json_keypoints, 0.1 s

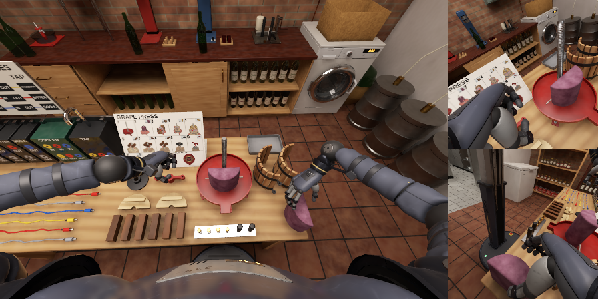R 335 -308 171, -42 -13 -90, -29 96 0, 78, tips 15 1 124, 21 93 126, 4 93 125, -12 94 122, -27 94 107. L 414 190 267, -7 -30 -95, -97 24 0, 14, tips 17 -26 107, 17 -67 108, 6 -44 74, -10 -40 66, -21 -39 60. Base. Head 0 55. Camera 122 0 831, 57 0 -82, 0 -100 0
{"right": {"points": [385.7, -292.3, 278.6, 348.9, -354.7, 171.2, 320.9, -261.3, 170.8], "thumb": [14.6, 0.6, 124.4], "index": [21.4, 93.4, 125.8], "middle": [4.4, 92.9, 125.4], "ring": [-12.2, 94.1, 121.9], "little": [-27.2, 94.3, 107.3]}, "left": {"points": [422.3, 226.3, 381.1, 397.0, 194.4, 266.9, 430.1, 186.1, 267.0], "thumb": [16.7, -26.5, 106.8], "index": [17.1, -67.3, 108.1], "middle": [6.4, -43.8, 74.2], "ring": [-9.8, -40.3, 66.5], "little": [-20.9, -38.6, 59.7]}, "base": [0.0, 0.0, 0.000], "head": [0.000, 0.961]}

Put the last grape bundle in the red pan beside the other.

{"right": {"points": [386.0, -292.2, 275.7, 352.0, -355.8, 168.1, 320.2, -263.8, 167.8], "thumb": [14.7, 0.7, 124.4], "index": [21.3, 93.6, 125.7], "middle": [4.4, 93.1, 125.4], "ring": [-12.2, 94.3, 121.8], "little": [-27.4, 94.4, 107.2]}, "left": {"points": [422.3, 226.4, 381.1, 396.9, 194.4, 266.9, 430.1, 186.1, 267.0], "thumb": [16.7, -26.4, 106.8], "index": [16.7, -67.4, 108.1], "middle": [5.6, -43.9, 73.9], "ring": [-9.9, -40.4, 66.7], "little": [-20.7, -38.6, 59.7]}}
